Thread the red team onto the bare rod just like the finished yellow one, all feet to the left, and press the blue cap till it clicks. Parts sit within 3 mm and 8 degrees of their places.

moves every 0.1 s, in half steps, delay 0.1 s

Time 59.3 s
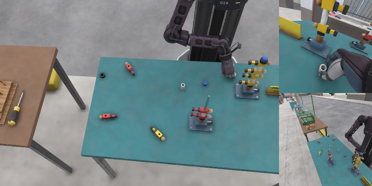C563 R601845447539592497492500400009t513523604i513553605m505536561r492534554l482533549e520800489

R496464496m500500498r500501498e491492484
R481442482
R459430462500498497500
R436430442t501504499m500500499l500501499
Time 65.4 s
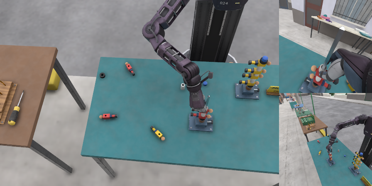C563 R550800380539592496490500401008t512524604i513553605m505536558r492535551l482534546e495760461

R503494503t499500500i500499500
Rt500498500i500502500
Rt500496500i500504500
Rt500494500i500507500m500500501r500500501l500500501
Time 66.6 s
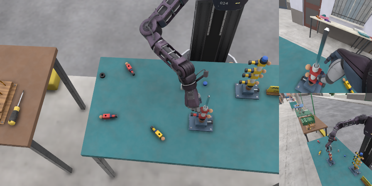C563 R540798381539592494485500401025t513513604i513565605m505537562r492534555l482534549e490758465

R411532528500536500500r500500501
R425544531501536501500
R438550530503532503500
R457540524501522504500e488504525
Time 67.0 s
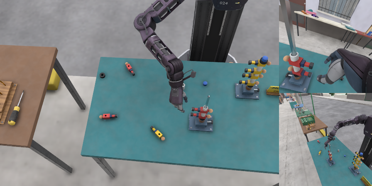C563 R525806386537592486463500407026t512513604i513566605m505537563r492534555l482534549e485760474

R480522513500512503500
hold
hold
hold
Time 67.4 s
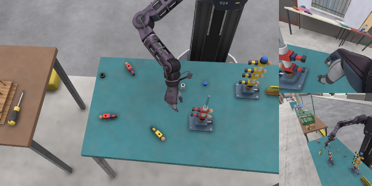C563 R522809388535592484458500409026t512513604i513566605m505537563r492534555l482534549e484760476

hold
B500495500
B500487500
B499477500
B499467500
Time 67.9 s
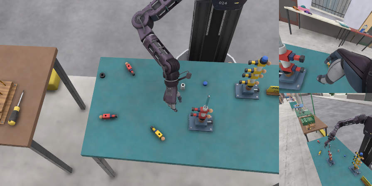C563 R519808388535592484458500409026t512513604i513566605m505537563r492534555l482534549e482760476

B499459500
B499452500
B498447500
B498442500
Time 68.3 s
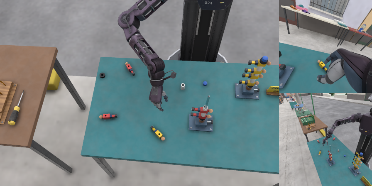C563 R498809390535592484458500409026t512513604i513566605m505537563r492534555l482534549e461760478

B498438501
B499437501
B499438500
B498440500
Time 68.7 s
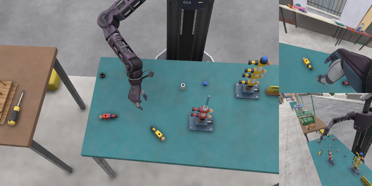C563 R476809393535592484458500409026t512513604i513566605m505537563r492534555l482534549e442760480

B498444500
B498449500
B499455500
B499462500
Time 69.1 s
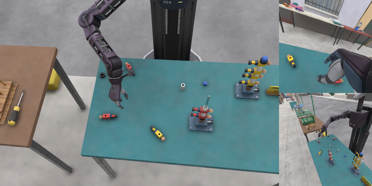C563 R452809395535592484458500409026t512513604i513566605m505537563r492534555l482534549e414760483

B499471500
B499480500
B500490500
hold
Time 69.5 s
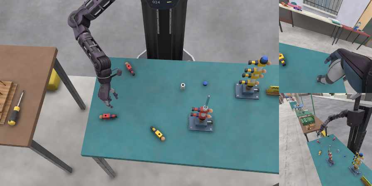C563 R442809396535592484458500409026t512513604i513566605m505537563r492534555l482534549e405760484

hold
hold
hold
R488514508500506500500
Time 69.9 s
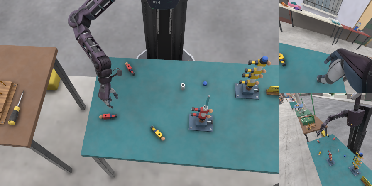C563 R443808396535592484458500409026t512513604i513566605m505537563r492534555l482534549e405760484

R481530515501514501500
R469550523503522503500
R461564528501528504500
R455570531501532504500
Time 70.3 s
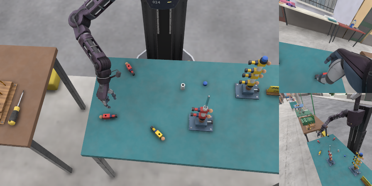C563 R437817399531593481447500415026t512513604i513566605m505537563r492534555l482534549e405764487

R456568529501532504500
R461564525503528503500
R468560521503524503500
R480548516501516501500
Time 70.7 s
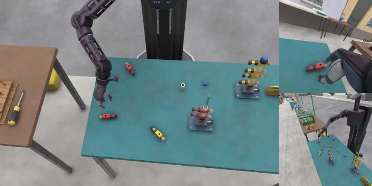C563 R429829404526594477432500426026t512513604i513566605m505537563r492534555l482534549e407769491

R490536510
R498520504
hold
hold
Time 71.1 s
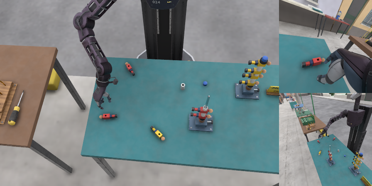C563 R428834405525594476430500429026t512513604i513566605m505537563r492534555l482534549e408771492

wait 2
R518498484
R535500465e525512466
R559508443e546522444
R565518437e558526439
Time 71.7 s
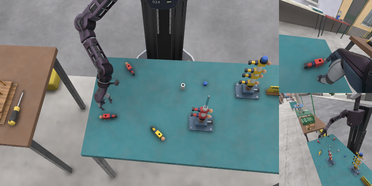C563 R432835401525594476430500429026t512513604i513566605m505537563r492534555l482534549e412774486

R556538451
R535554473
R517548509
R506530536
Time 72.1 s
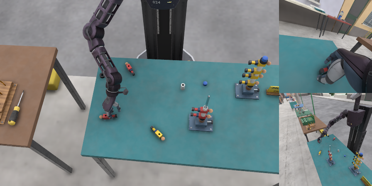C563 R441843393525594476430500429026t512513604i513566605m505537563r492534555l482534549e422779480

R498508554
R492502556
R481498553
R473500547
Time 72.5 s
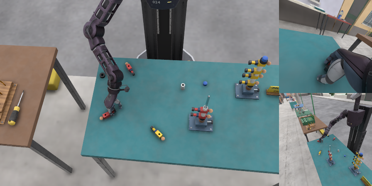C563 R440845401525594476430500429026t512513604i513566605m505537563r492534555l482534549e418780486

R462500538e466480531
R455500531e468478524
R448500518e472478517
R449498509e480482513
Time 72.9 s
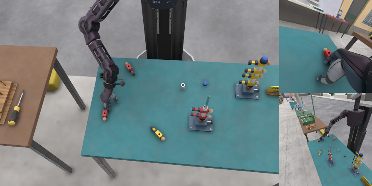C563 R433845408525594476430500429026t512513604i513566605m505537563r492534555l482534549e412777492

R457492501e484482506
R472484499
R482462495499502499500
R486442488496506496500
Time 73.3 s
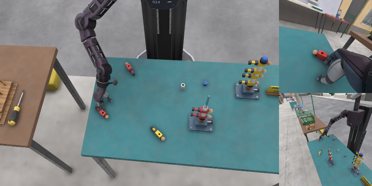C563 R425843409525594476430500429026t512513604i513566605m505537563r492534555l482534549e408773494

R480440475490508493500
R473456465488510490500
R469478463488510490500
R476496471489510491500
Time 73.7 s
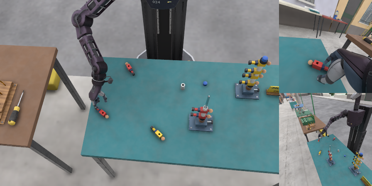C563 R421834405528591470427500432026t512513604i513566605m505537563r492534555l482534549e406770494

R487502482
hold
R500500500
hold
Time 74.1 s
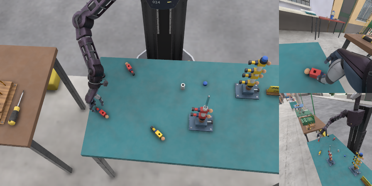C563 R417834401530589464424500435026t512513604i513566605m505537563r492534555l482534549e407771493

hold
R506510495500494500500
R512522489500488500500
R516532485500482500500
R516534485500482500500
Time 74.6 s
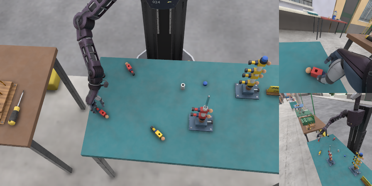C563 R419837399532589467428500430026t512513604i513566605m505537563r492534555l482534549e409772491

R512532489500484500500
R509528492500488500500
R504520496
R504514499
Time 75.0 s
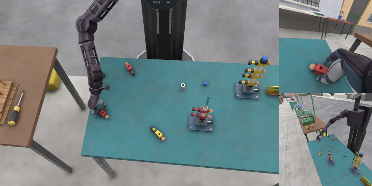C563 R421843397535588469434500425026t512513604i513566605m505537563r492534555l482534549e411774488

R503508500
hold
hold
hold
R504498504t500512500i500488500l501499501
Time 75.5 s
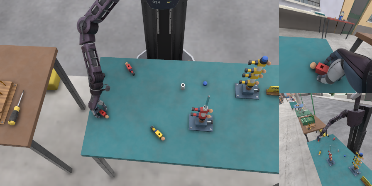C563 R421844397535588469434500425026t512513604i513566605m505537563r492534555l482534549e412774488

R507498505
Rt500512500i500488500
Rt501504499i501494499m500500499
Rt501510497i502489496m500500498r500500498l500500498
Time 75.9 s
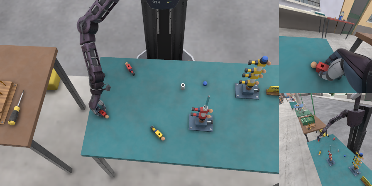C563 R421844398535589469434500425010t512524605i513554606m505537562r492534556l482533550e412775488

Rt502517494i503483493m500500497
Rt502519493i503483493r500500497l500500498
Rm500500497l501500498
Ri502483494r500500498
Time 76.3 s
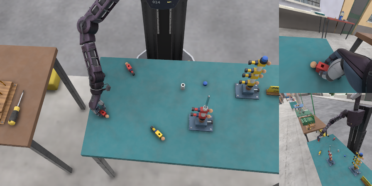C563 R421844398535589469434500425007t513525604i515553605m505537559r492534553l482533547e412775488

R504486502i501482493m500500497r500500498l500500498
R508462500500498500500t502517494r500500498l500500498
R527438497500496500500e476468503
R556422492501492501500m500500498r500500498l500501498e478466496
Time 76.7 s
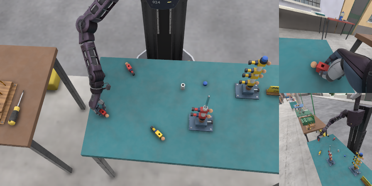C563 R422840397535588470435500424007t513525604i513553605m505537556r492534551l482533545e411774489

R583420489501488501500e489474488
R598422488500486500500e498482480
R602426487500484500500m500500498r500501498l500501499
R604430486500484500500
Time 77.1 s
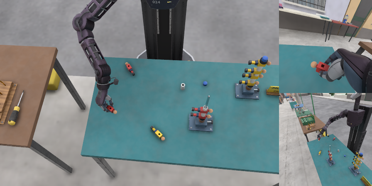C563 R440824395537589473441500419007t513525604i513553605m505537554r492534549l482534544e409768485

R604432486500484500500
R605434484500484500500
R605434484500484500500m500501499r499501499
R608432484500484500500
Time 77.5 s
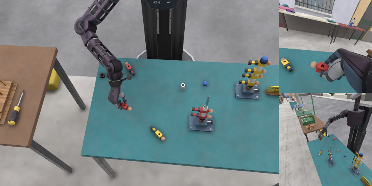C563 R459811392540589477450500413008t513525604i513553605m505537553r492535547l482535543e413768478

R607434486500484500500e538486443
R605434484500482500500
R605434484500482500500
R605434484500482500500
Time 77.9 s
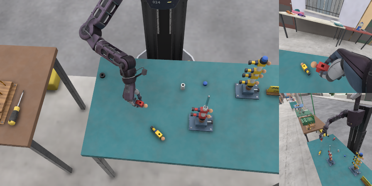C563 R477800390542589481459500409008t513525604i513553605m505538552r491535547l482535543e419766469

R605434484500482500500
R604432483499480499500
R604432483499480499500e563466444
R604432483499480499500
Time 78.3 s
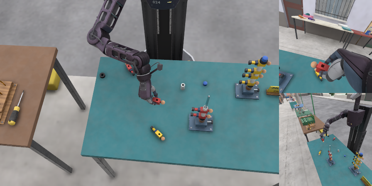C563 R499786386544589487472500404008t513525604i513553605m505538552r491535547l482535543e433761456

R604432483500482500500
R605432484500482500500e573448452
R605432484500482500500e573436455
R605434487499484499500e574428459
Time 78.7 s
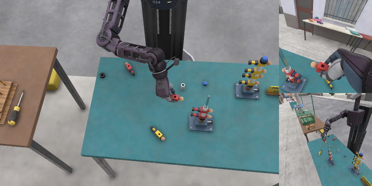C563 R517775383545589492482500402008t513525604i513553605m505538552r491535547l482535543e444754448

R601442491499490499500e576434468
R598448494500494500500e579440476
R581464496e571448483
R562476497e553462492
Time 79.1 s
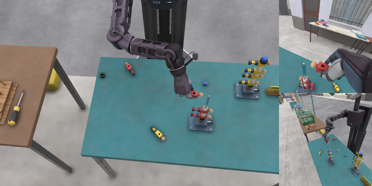C563 R537764381546589495489500401008t513525604i513553605m505538552r491535547l482535543e462739441

R540488499e534474496
R518494499e516490499
hold
hold
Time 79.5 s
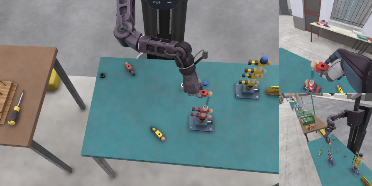C563 R542762380546589495489500401008t513525604i513553605m505538552r491535547l482535543e466736441

hold
hold
R514500503500502503500
R527500502498504504500
R537502501500504506500
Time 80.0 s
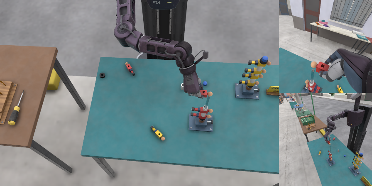C563 R544762380545589494488500401008t513525604i513553605m505538552r491535547l482535543e469736440

R534506501500504506500e537486501
R524510502e527484500
R514512503500502503500e514488501
R506514503500502500500e507496499
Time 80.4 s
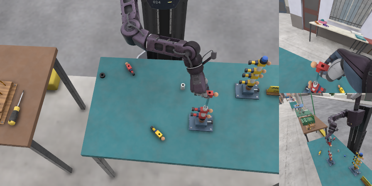C563 R549764380542590494486500401008t513525604i513553605m505538552r491535547l482535543e474733441

R503516503e501494499
R501520501e497498500
R501526501e496504501
R501548501e497522503
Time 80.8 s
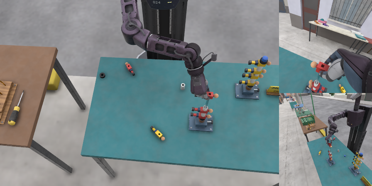C563 R549768380543590494485500401008t513525604i513553605m505538552r491535547l482535543e474733441

R501572501e500534503
R500594500
R501602501
R500590503
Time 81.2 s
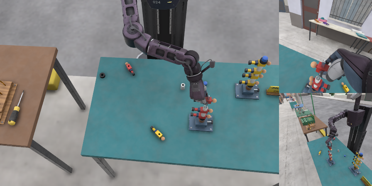C563 R549784380543590494486500401008t512524604i513552605m505538552r491535547l482535543e475741441

R501566501
R500542500
R500524503
R500512503
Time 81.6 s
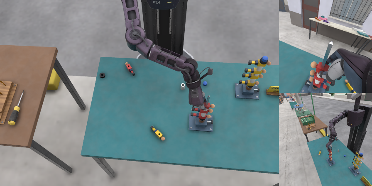C563 R549794380543590494486500401008t512524604i513552605m505538552r491535547l482535543e476747443

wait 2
R501498501
hold
Rt501509498i501491498
R501496501t500501500i500500501
R501494501t500498500i500502500
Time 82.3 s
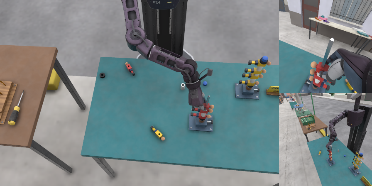C563 R549795380543590494485500401009t512524604i513553605m505538552r491535547l482535543e476748443

Rt500496500i500504500
Rt500494500i500506499m500500502r500500501l500500501
Ri500506500m500499506r501497503l500499503
Rm500498506r500499505
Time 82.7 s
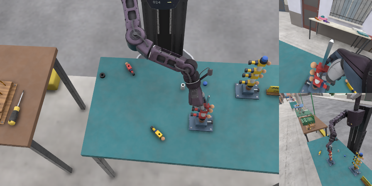C563 R549794380543590494485500401015t512520604i513557605m505538553r491535547l482535543e476748443

R497498503t501495500i500506500m500499506l501499504
R479490506t501489500i500511500m500500504r500500502l500500503
R456480508500496500500i500510500m500500503r500500502
R429468509500488497500m500500502l500500501
